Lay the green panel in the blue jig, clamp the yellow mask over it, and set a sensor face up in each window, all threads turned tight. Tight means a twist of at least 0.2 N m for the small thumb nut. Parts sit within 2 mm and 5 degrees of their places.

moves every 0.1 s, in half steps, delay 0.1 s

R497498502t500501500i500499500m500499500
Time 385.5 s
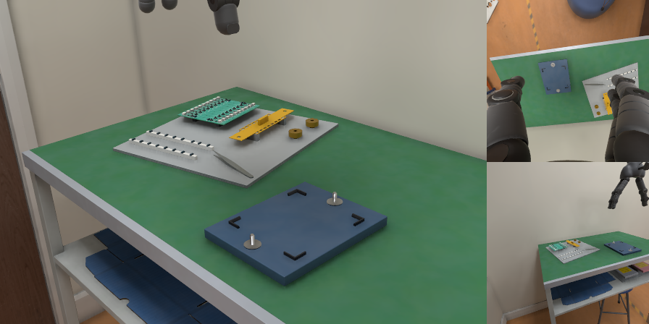C525 R483527418500600500449500586152t500408677i515590678m485590678e480409313

R496504516500498500500t500509500i500491500m500491500
R496516541500494500500t500512500i500488500m500488500
R496528569500492500500t500511499i500489499m500489499
R497536590500490500500t500508499i500497499m500497499e517514592
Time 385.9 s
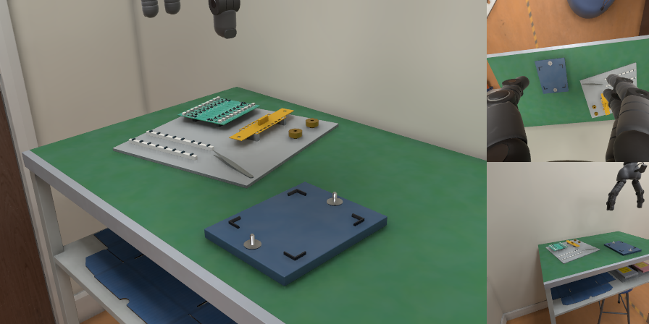C525 R483531425500600500447500585136t500420677i515578678m485578678e482410321

R496542600500488500500t500499500i500500501m500500501e516516602
R495542603502486499500t500498500i500497500m500497500e513522606
R495542603502486499500t500501500
R495542603502486499500t500504500
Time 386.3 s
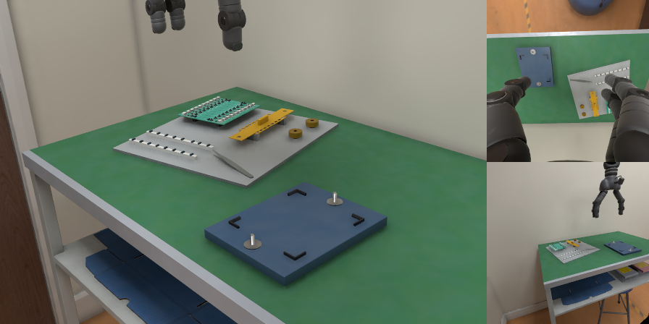C525 R483539444499600500440500580133t500420677i515576679m485576679e484412339

R496544604502486499500
R498544603503488498500t500503500i500499500m500499500e498532603
R496544604503488498500t500499500
R496542604502486499500t500501500i500497500m500497500
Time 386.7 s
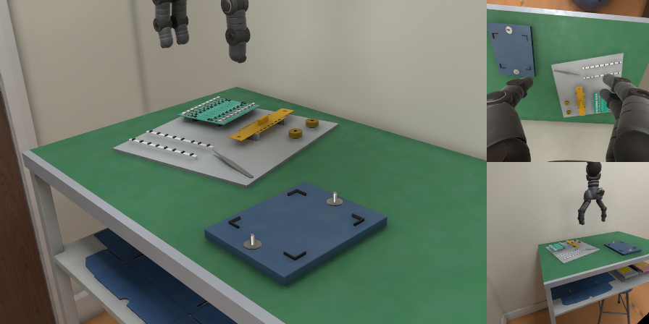C525 R482550468499600500432499573126t500425677i515573678m485573678e484420367

R498542603502486499500i500501500m500501500
R499544605502486499500t500501500i500501500m500501500e480540604
R497544606502486499500e475542605
R496542604503486498500e471544605
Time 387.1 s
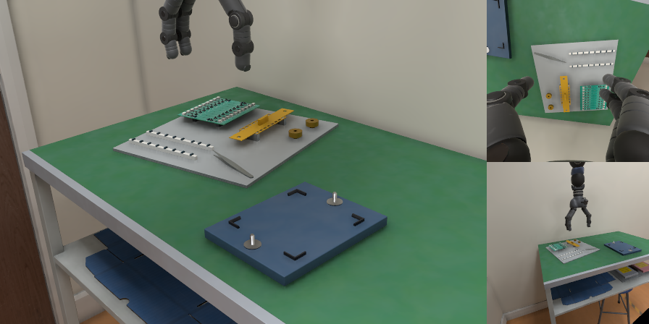C525 R482559488498600500425499567126t500425677i515573678m485573678e482426384

R496542604502488496500
R498542603502488496500
R496544604502490499500
R498546603502494499500
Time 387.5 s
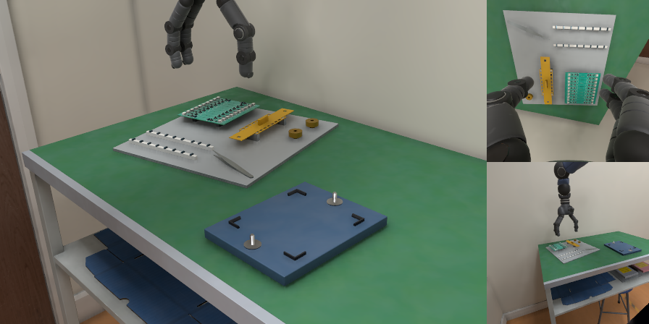C525 R482568509499600500420499559126t500425677i515573678m485573678e474435405

R496556593e452566593
R498566575e456566579
R499566549e471566554
R500558523e489564529
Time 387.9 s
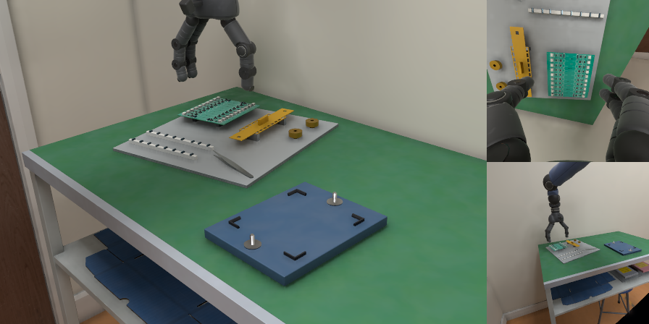C525 R481583528498600500419499558126t500425677i515573678m485573678e464451427

R500538504e502546508
Re502524503
hold
hold
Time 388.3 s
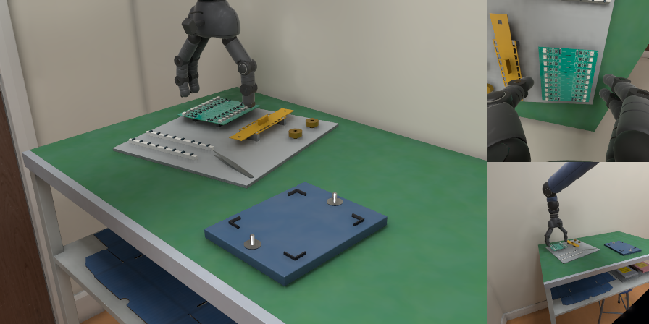C525 R482588529499600500419499558126t500425677i515573678m485573678e464455428

R498498501
hold
hold
hold
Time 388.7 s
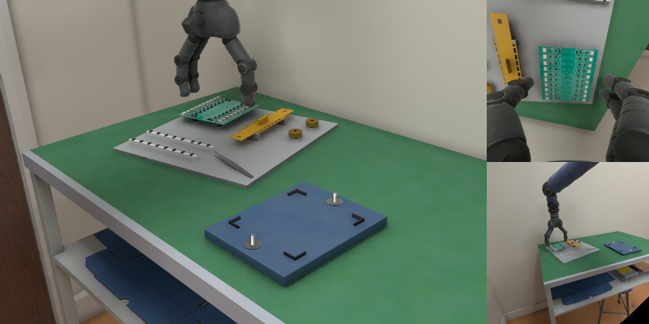C525 R482588529499600500419499558126t500425677i515573678m485573678e464456428

hold
hold
R497496499
R495494499
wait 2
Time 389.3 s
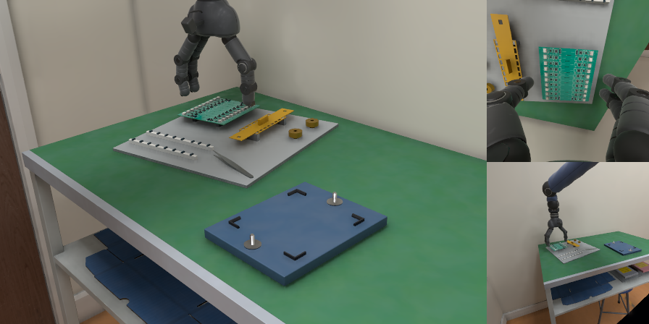C525 R481588529499600501419499558126t500425677i515573678m485573678e464455428

R497498499500498500500
hold
R497506499
R499518498
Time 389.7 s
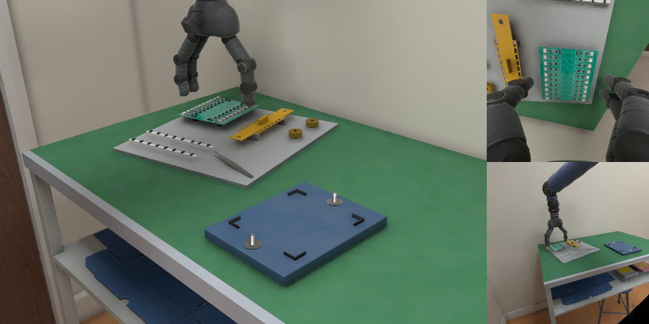C525 R481588529499600501418499558126t500425677i515573678m485573678e464455428

R498526497
R497528499501500502500
R497526499
R497524499
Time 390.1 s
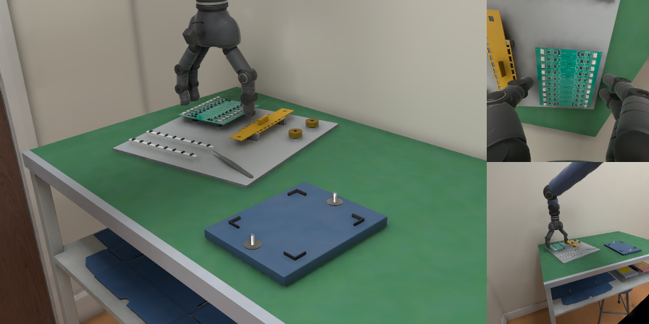C525 R481594528498600501418498558126t500425677i515573678m485573678e465459428

R497514499
hold
hold
Rt500501500i500499500m500499500
Rt500505500i500495500m500495500
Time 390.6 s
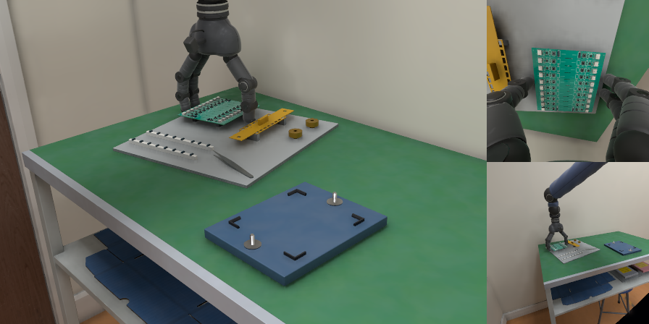C525 R481596528498600501418498558125t500426677i515573678m485573678e465462428

hold
Ri500495500m500495500
Rt500502500i500496500m500496500
Rt500502500
Rt500502500
Rt500499500
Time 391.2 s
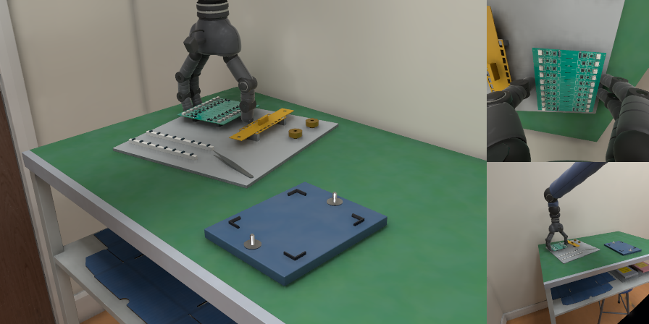C525 R481596528498600501418498558114t500430677i515567678m485567678e465462428

Rt500501500i500497500m500497500
Rt500503500i500496500m500496500
hold
Rt500504500
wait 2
R498494501
R498490501
R497482499t500503501
R497472499
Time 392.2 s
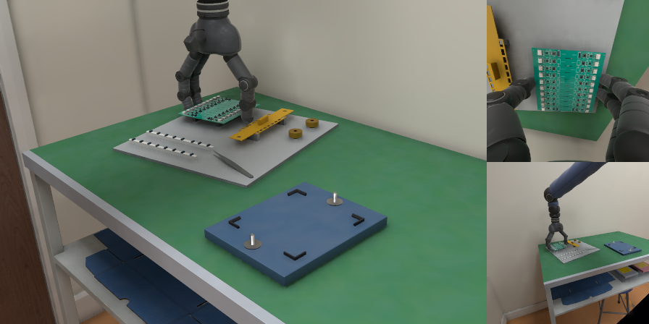C525 R481596529498600501418498558113t500430676i515566678m485566678e465461428

R499456498
R499444494
R505442469500502500500t500503500
R513450444500504500500
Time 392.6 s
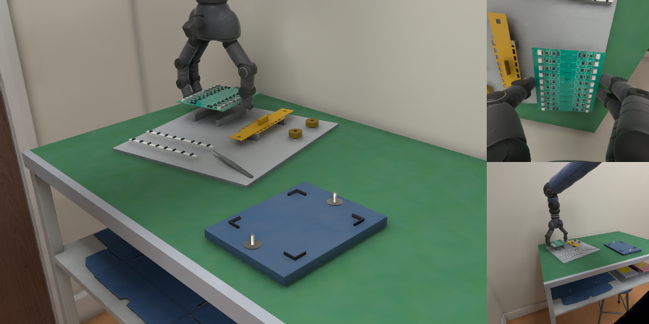C525 R482588528498600501418498558113t500430677i515566678m485566678e466456426

R523470420500504500500e542466434
R522488411498504501500
R523498408498506501500
R524498410498506501500
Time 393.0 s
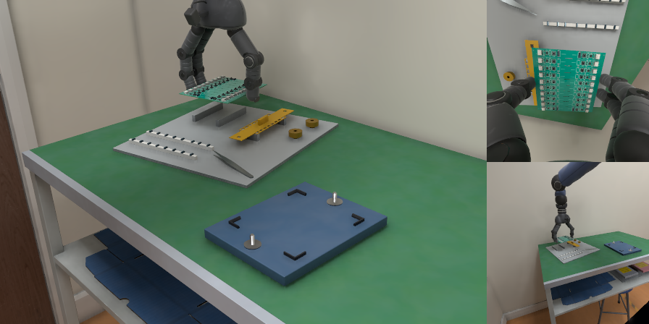C525 R486581511499600501420498560113t500430677i515566678m485566678e477447408

R524498410498506501500t500502500i500498500e538490427
R521498409498506501500m500498500e535490426
R521498409e533490423
R523498408500504500500e532494424
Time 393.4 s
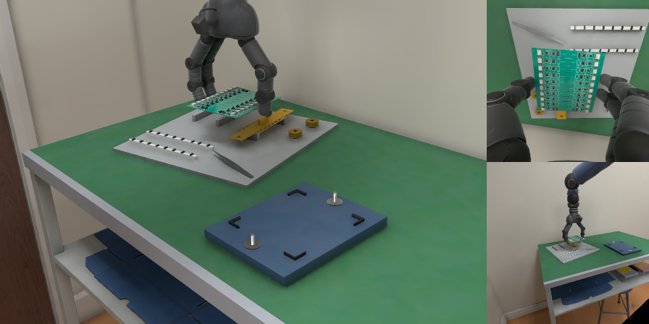C525 R491582494499600501423498563113t500430676i515566678m485565678e483444395

R524498410500506500500
R524496410498506501500
R522498411498506501500t500502500i500499500
R522496411497506499500m500499500e518494424
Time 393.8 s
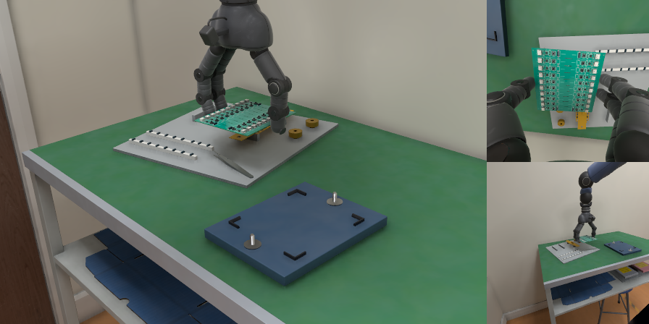C525 R497581473499600501425498566113t500430676i515566678m485565678e490442372

R522498411e515492426
R522496411500504500500
R524498410500506500500e522526406
R523498408498506501500e520532407
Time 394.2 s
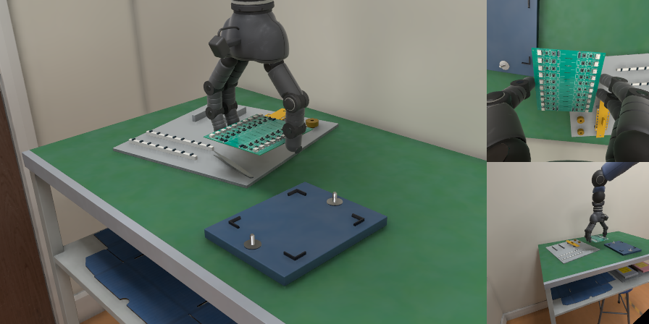C525 R502581454499600502428498569114t500430676i515566678m485566678e494442354

R521498409498506501500e512518414
R522496411e505504418
R522498411499506498500e502502420
R521498413e500504424
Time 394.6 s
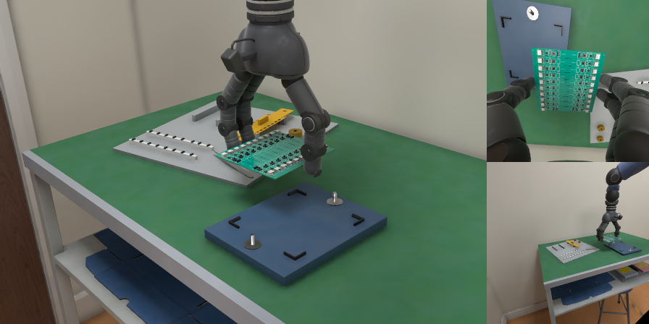C525 R507582437499600501430498571114t500430676i515566678m485566678e495444340

R519512422498506501500e503522429
R516530433e507552436
R510542457498504501500e508558458
R503540482e506542487
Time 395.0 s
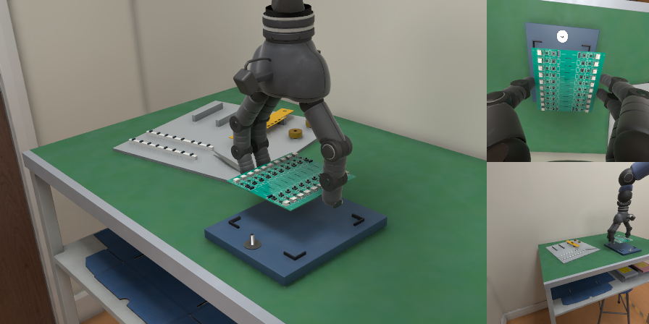C525 R511585420499600501433498574114t500430676i515566678m485566678e496448324

R499524498
hold
hold
hold
